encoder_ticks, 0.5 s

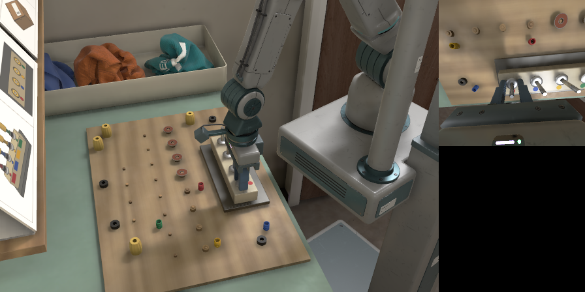R joints -77 28 3 131 -4 21 15, 123 365 66, -1 -1 -100, 93 -36 0, 26. Torso joints 517. Base. Camera -543 916 867, 63 -46 -63, -59 -81 0
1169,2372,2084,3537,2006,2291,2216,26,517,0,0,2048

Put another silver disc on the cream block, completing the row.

1167,2374,2083,3537,2006,2288,2217,40,517,0,0,2048
